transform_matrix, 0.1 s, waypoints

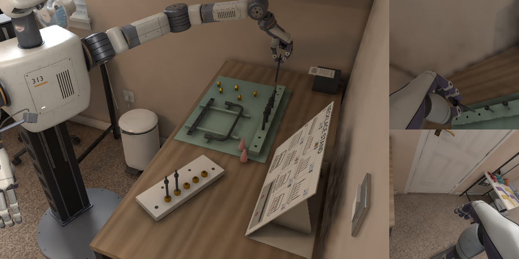R 443 -298 241, 0 0 -100, 91 -41 0, 96, tips 15 -12 123, 21 106 124, 4 106 125, -13 107 122, -28 104 102. L 520 756 248, 1 0 -100, -82 -58 -1, 8, tips 15 -34 125, 24 -56 126, 7 -57 126, -10 -41 61, -22 -40 55. Base. Camera 1135 -402 897, -54 57 -62, 73 68 -1
right matrix: 0.412 0.911 -0.001 0.443 0.911 -0.412 -0.005 -0.298 -0.005 0.001 -1.000 0.241; gripper: 0.096; thumb: 0.015 -0.012 0.123; index: 0.021 0.106 0.124; middle: 0.004 0.106 0.125; ring: -0.013 0.107 0.122; little: -0.028 0.104 0.102
left matrix: 0.579 -0.816 0.006 0.520 -0.816 -0.579 0.001 0.756 0.002 -0.005 -1.000 0.248; gripper: 0.008; thumb: 0.015 -0.034 0.125; index: 0.024 -0.056 0.126; middle: 0.007 -0.057 0.126; ring: -0.010 -0.041 0.061; little: -0.022 -0.040 0.055
base: 0.000 0.000 0.000

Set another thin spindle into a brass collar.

right matrix: 0.412 0.911 -0.002 0.443 0.911 -0.412 -0.005 -0.299 -0.005 0.001 -1.000 0.241
left matrix: 0.576 -0.817 0.003 0.524 -0.817 -0.576 0.007 0.710 -0.004 -0.006 -1.000 0.286; gripper: 0.000; thumb: 0.015 -0.041 0.123; index: 0.024 -0.054 0.125; middle: 0.006 -0.054 0.125; ring: -0.010 -0.040 0.062; little: -0.021 -0.040 0.055
